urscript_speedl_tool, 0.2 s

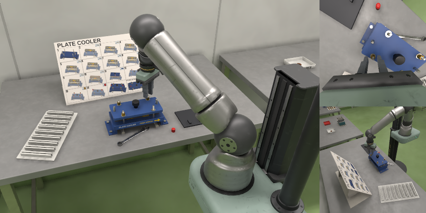R -41 736 1158, 0 100 0, -56 0 -83, 26. Camera 856, 1 57 82, 100 -2 0

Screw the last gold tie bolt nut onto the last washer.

speedl(in_tool([0.157, -0.092, -0.085, 0.00, 0.00, -0.75]), a=5)
rq_move(194)
